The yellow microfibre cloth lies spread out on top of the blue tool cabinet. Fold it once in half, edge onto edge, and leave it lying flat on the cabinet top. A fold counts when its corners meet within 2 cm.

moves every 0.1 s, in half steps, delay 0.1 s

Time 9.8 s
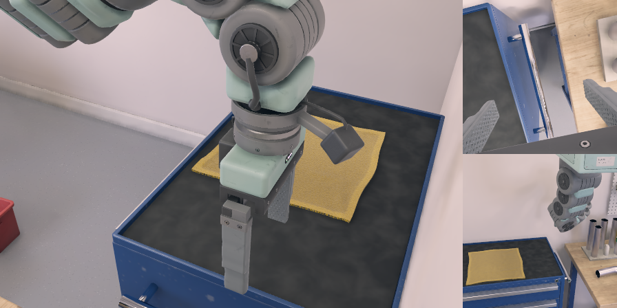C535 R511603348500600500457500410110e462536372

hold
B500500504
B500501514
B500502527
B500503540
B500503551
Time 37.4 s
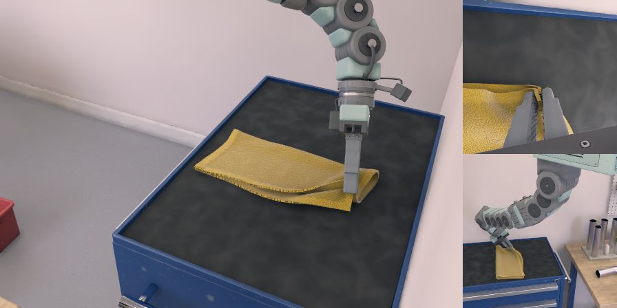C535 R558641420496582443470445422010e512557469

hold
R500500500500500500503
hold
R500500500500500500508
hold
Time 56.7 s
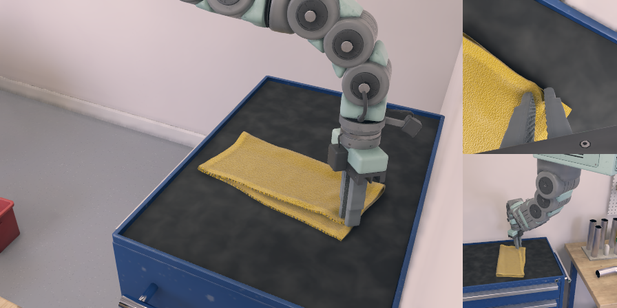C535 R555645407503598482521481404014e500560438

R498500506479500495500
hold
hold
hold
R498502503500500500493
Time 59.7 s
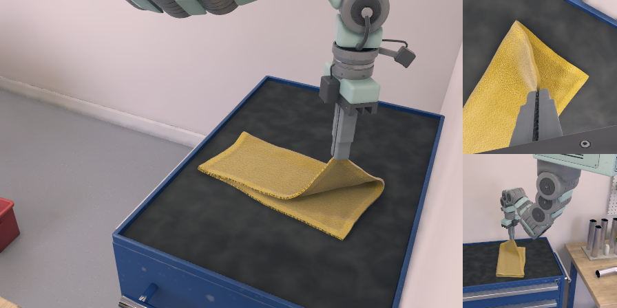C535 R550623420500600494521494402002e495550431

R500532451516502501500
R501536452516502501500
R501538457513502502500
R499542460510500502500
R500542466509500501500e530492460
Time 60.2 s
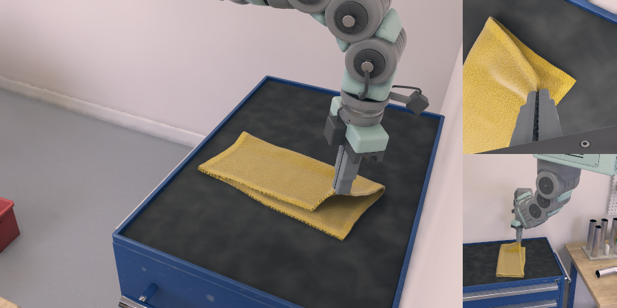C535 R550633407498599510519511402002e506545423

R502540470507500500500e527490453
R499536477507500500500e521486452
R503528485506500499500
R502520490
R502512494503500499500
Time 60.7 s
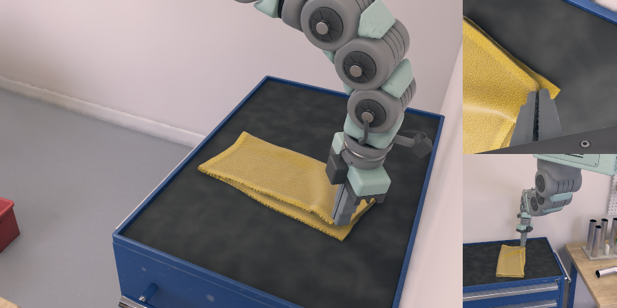C535 R550642401496599516519517403002e510542414

hold
hold
R498502503
hold
R499500502
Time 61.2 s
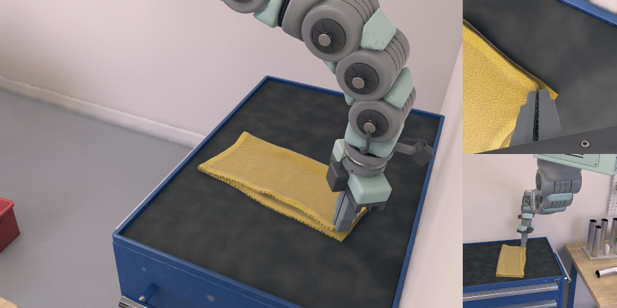C535 R550643400497598517519517403002e509543410

hold
R500500500500500500528
R500498500e507490490
R499496497500500500531e509478484
R503490492e506468485
R503486492498500499534
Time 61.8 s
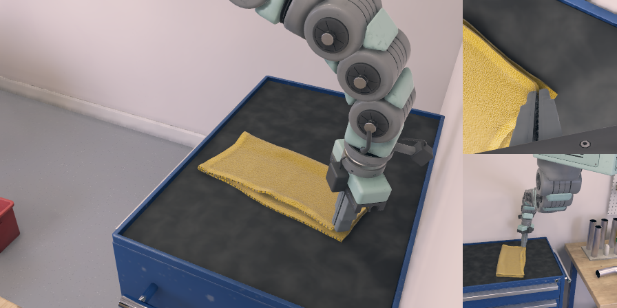C535 R550643400496599517519517403006e510541408

R502482490496500499500
R498486492
hold
Re493500493
Re490506490
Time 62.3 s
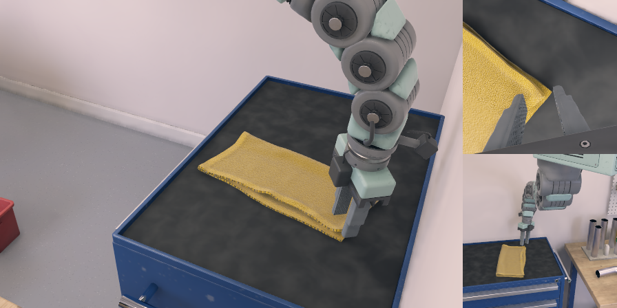C535 R550640398497599515520515403036e513533406

R500500500500500500500e490506490
Re487510494
Re486514493
Re483520496
Re484524499
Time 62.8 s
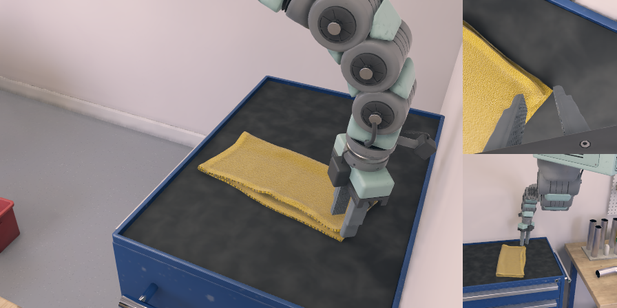C535 R550640399497599514520515403036e510535404

R501502503500500500500e485526504
R499502502e484530506
Re484530509
Re488528511
R498488503498500499500
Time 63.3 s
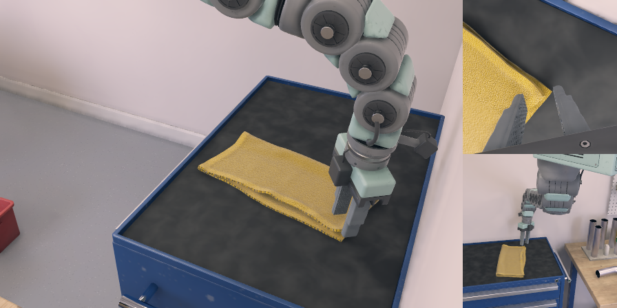C535 R550640398497599514519515403036e506542405

R499466502494500498500
R489450505491500499500
R484432509490500498500e475508553
R476422513488500499500e478480560
R474416513488500499500e482466568
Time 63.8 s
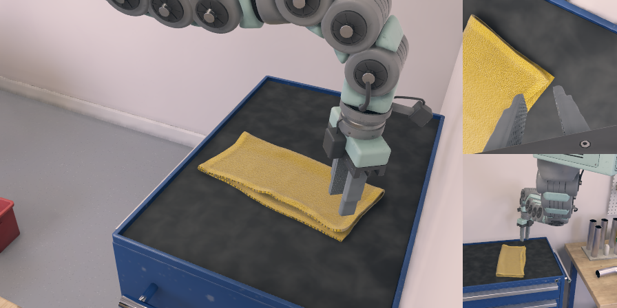C535 R547627400499600507519507402036e499550416

R471428517490500500500e489466565
R473444511493500500500e494474554
R481466506494498501500e498484538
R492486504e502494518
Re502494501
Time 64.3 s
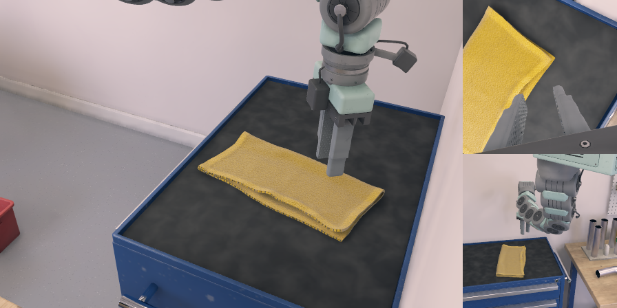C535 R541613403501600501520501402036e495544432

hold
hold
hold
hold
hold
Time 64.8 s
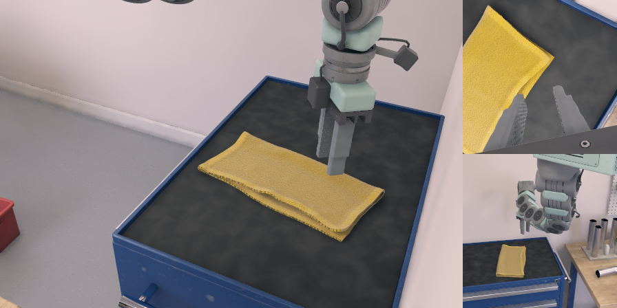C535 R541612403500600500520500402036e496543432

hold
hold
hold
hold
hold
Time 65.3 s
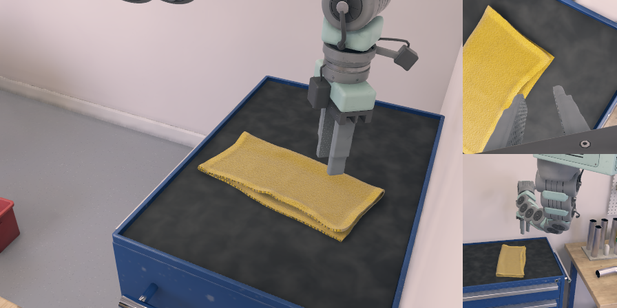C535 R541612403500600500520500402036e496543432

done
